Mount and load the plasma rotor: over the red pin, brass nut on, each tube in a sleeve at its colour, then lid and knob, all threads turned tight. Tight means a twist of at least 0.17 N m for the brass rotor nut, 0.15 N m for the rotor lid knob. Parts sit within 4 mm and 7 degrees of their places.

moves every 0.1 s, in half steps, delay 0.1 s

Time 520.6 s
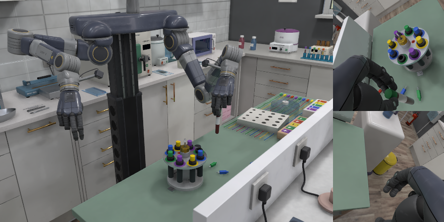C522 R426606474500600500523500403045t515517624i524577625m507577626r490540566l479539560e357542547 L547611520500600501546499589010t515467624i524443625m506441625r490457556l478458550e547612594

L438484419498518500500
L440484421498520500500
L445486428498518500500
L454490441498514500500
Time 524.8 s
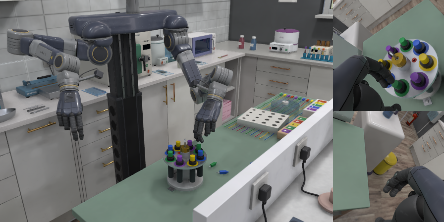C522 R426606474500600500523500403045t515517624i524577625m507577626r490540566l479539560e357542547 L537626506500600500548500588043t515482624i524424626m507424626r490460566l479461560e541615592

L573506584500468500500
L571508582500468500500
L569508582502468500500
L571508582502468500500
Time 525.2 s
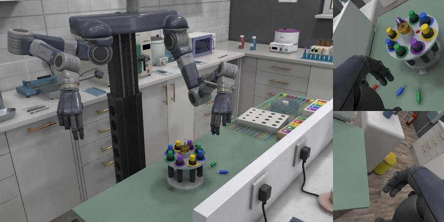C522 R426606474500600500523500403045t515517624i524577625m507577626r490540566l479539560e357542547 L553628524500600500524500597047t515484624i524422625m507422626r490460566l479461560e539622605

L571508582500468500500
L571506582500468500500
L571506584502468500500
L571508582502468500500
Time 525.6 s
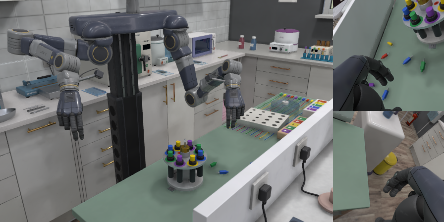C522 R426606474500600500523500403045t515517624i524577625m507577626r490540566l479539560e357542547 L569629542500600500499500600047t515484624i524422625m507422626r490460566l479461560e536627615

L570508580500468500500
L571508582500468500500
L571508582502468500500
L571506582502468500500
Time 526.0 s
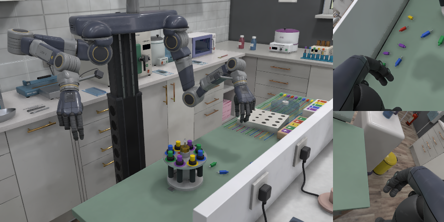C522 R426606474500600500523500403045t515517624i524577625m507577626r490540566l479539560e357542547 L584631560500600500474500597047t515484624i524422625m507422626r490460566l479461560e533628620

L571506582500468500500
L569508582500468500500
L569508582502468500500
L571506582502468500500
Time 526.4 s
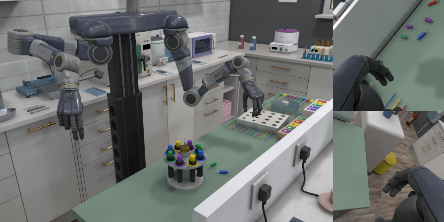C522 R426606474500600500523500403045t515517624i524577625m507577626r490540566l479539560e357542547 L600633578499600500451500587047t515484624i524422625m507422626r490460566l479461560e534628623

L570506580500468498500
L570506580500468498500
L571506582500466500500
L571508582500466500500e528490515
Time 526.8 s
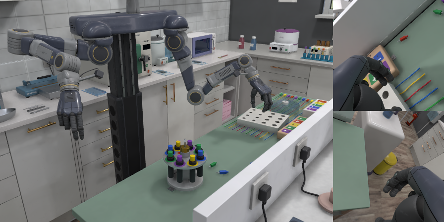C522 R426606474500600500523500403045t515517624i524577625m507577626r490540566l479539560e357542547 L616634596499600499431500572047t515484624i524422625m507422626r490460566l479461560e539627624

L569508582502468498500
L569506582502468498500
L570506580500468500500
L570506580500468500500
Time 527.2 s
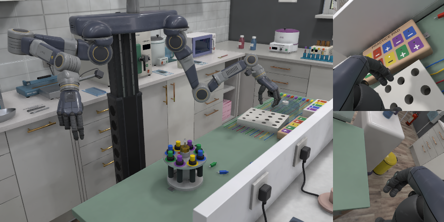C522 R426606474500600500523500403045t515517624i524577625m507577626r490540566l479539560e357542547 L632636614499600500415500553047t515484624i524422625m507422626r490460566l479461560e546624627

L568506580500468498500
L568506580502468498500
L569506582502466500500
L569506582500466498500
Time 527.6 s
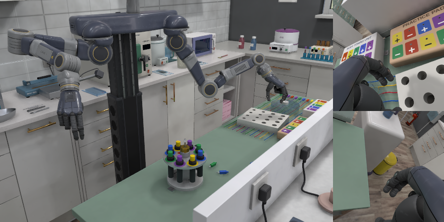C522 R426606474500600500523500403045t515517624i524577625m507577626r490540566l479539560e357542547 L648638632499600500404499529047t515484624i524422625m507422626r490460566l479461560e556618630

L568508580500468498500
L568506580502468500500
L568506578502468498500
L563506571502470498500
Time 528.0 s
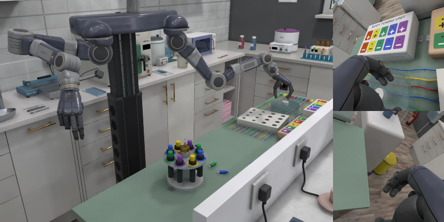C522 R426606474500600500523500403045t515517624i524577625m507577626r490540566l479539560e357542547 L663640649499600500400499505047t515484624i524422625m507422626r490460566l479461560e566609635

L552506560500474498500
L533514540500482498500
L517522520502488498500
L505516505
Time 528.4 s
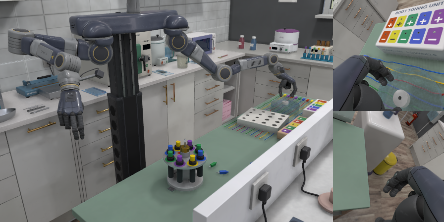C522 R426606474500600500523500403045t515517624i524577625m507577626r490540566l479539560e357542547 L672644659499600500400499490047t515484624i524422625m507422626r490460566l479461560e572602638

L500504500
hold
L498498500500500500500
L498502500
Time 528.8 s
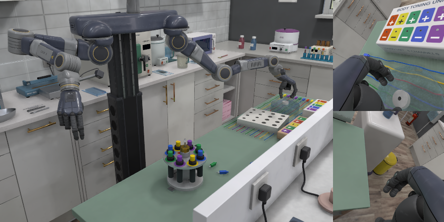C522 R426606474500600500523500403045t515517624i524577625m507577626r490540566l479539560e357542547 L672644659500600500401500489047t515484624i524422625m507422626r490460566l479461560e572602638

L498518500
L496534500t500495500i500504500m500505500
L496536502i500505500m500506500
L498530502t500495500i500505500m500506500
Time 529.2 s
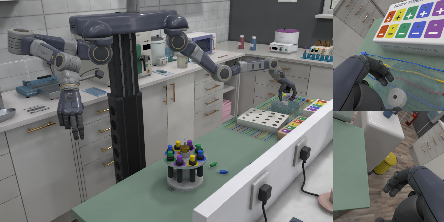C522 R426606474500600500523500403045t515517624i524577625m507577626r490540566l479539560e357542547 L672650659500600500401500490040t515481624i524425625m507426626r490460566l479461560e571603638

L498516500t500496500i500505500m500506500
Lt500496500i500505500m500506500
Lt500502500i500505500m500506500
Li500505500m500503500
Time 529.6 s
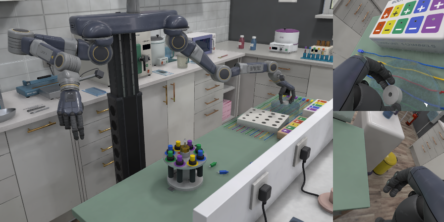C522 R426606474500600500523500403045t515517624i524577625m507577626r490540566l479539560e357542547 L672652659500600500401500489032t515478624i524431625m507432626r490460566l479461560e571603638

Li500505500m500500499
Li500505500
Li500506500
Lt500495499i499502499m500503499
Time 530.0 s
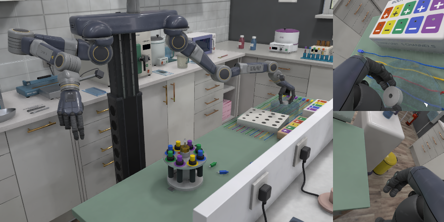C522 R426606474500600500523500403045t515517624i524577625m507577626r490540566l479539560e357542547 L672653659500600500401500489032t515482624i524436626m507432625r490460566l479461560e571603638

Lt501490499i499503499m500505499r500500498l500500498
Lt501489499r500500497l501500497
L498498502i499504499
Lt501489498i499506498m499505499r500500497l501499497
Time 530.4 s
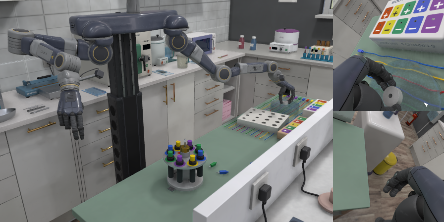C522 R426606474500600500523500403045t515517624i524577625m507577626r490540566l479539560e357542547 L672652659500600500401500490029t515479624i523436626m507434625r490460563l479461557e571603638

Lt501488498i499507498m499506498r500500497
L496498500l500500498
Lr500500497l500500498
Ll500500498
hold
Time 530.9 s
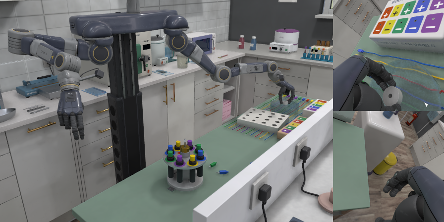C522 R426606474500600500523500403045t515517624i524577625m507577626r490540566l479539560e357542547 L672653659500600500401500489028t515479624i523436625m506435625r490460559l479460554e571604638

Lt500488497r500499498l500499498
L498494502
L498484502
L493474495r499499499l500499499
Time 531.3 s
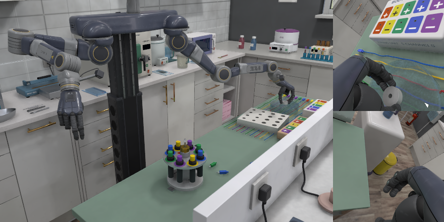C522 R426606474500600500523500403045t515517624i524577625m507577626r490540566l479539560e357542547 L671652659500600500401500489028t515479624i523436625m506435625r491459557l479459552e571603638

L484466482500504500500
L469466463500508500500t501487498m500506498r499499499
L455470447500512500500t501485497i499507497m500507497r500498499
L443474432500514500500t501483496i499508497m500508497
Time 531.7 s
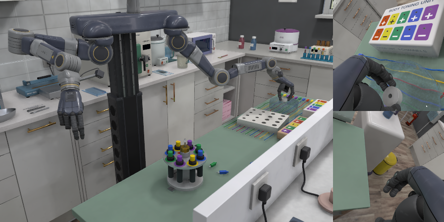C522 R426606474500600500523500403045t515517624i524577625m507577626r490540566l479539560e357542547 L666645651500600500400500495028t515479624i523436625m506435625r490458556l478458551e566609634

L438474425500516500500t501482496i499509497
L436474421500518500500i499508498
L434474421500520502500
L434474419498520502500
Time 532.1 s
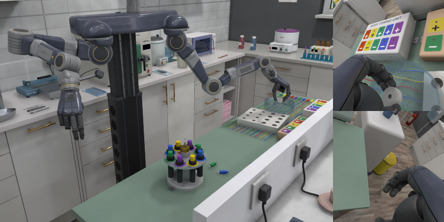C522 R426606474500600500523500403045t515517624i524577625m507577626r490540566l479539560e357542547 L652640634500600501400500508027t514478624i524438625m506435625r490457556l478458551e555618628

L434472419498518502500
L434472421500518500500m500510496
L436474421500518500500
L436474419498518502500i500503499
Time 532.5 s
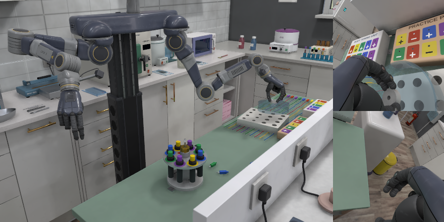C522 R426606474500600500523500403045t515517624i524577625m507577626r490540566l479539560e357542547 L637634616501600501402501522025t515477624i523440624m507434625r490457556l478458551e547623624

L434474419498518502500
L434474421500518502500
L436472423500518502500
L436472421498518500500
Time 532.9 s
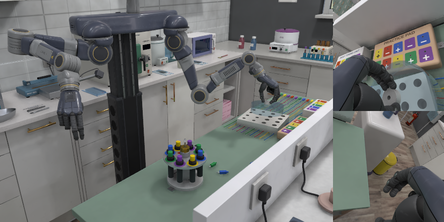C522 R426606474500600500523500403045t515517624i524577625m507577626r490540566l479539560e357542547 L623628598500600500406500535025t515477624i524441624m507434625r490457556l478458551e541626621

L436474423498518500500i499502499m499512495
L434474423500518502500
L432474424500518502500
L432472426500518500500
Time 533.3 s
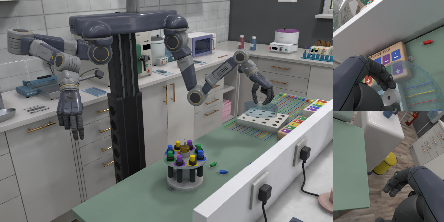C522 R426606474500600500523500403045t515517624i524577625m507577626r490540566l479539560e357542547 L608623580500600500412500548025t515477624i523440624m506434625r490457556l478458551e538626618

L432472426498518500500
L432472426498518500500
L433474428500518500500e508492481
L431474430500518502500
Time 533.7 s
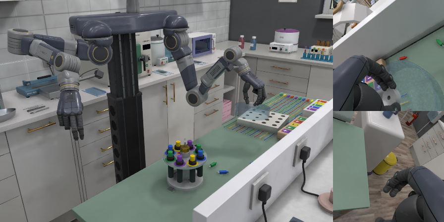C522 R426606474500600500523500403045t515517624i524577625m507577626r490540566l479539560e357542547 L593617563501600500420500560025t515477624i523440624m506434625r490457556l478458551e538625614

L429474430500518502500
L429472428498518500500
L429472428498518500500
L427474430500518500500
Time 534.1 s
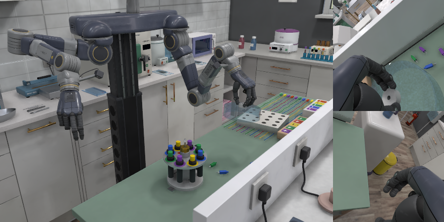C522 R426606474500600500523500403045t515517624i524577625m507577626r490540566l479539560e357542547 L577611546500600500429500570025t515477624i523440624m506434625r490457556l478458551e540622606

L427474432500518500500
L427472434498518502500i500501500m500512494
L427472434498518502500
L425474435500518500500
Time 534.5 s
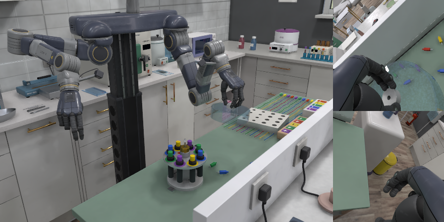C522 R426606474500600500523500403045t515517624i524577625m507577626r490540566l479539560e357542547 L560606531500600500439500579025t515477624i524440624m506434625r490457556l478458551e540617596

L425474435500518500500
L425472435498518500500
L423472435498518500500
L425472435498518500500
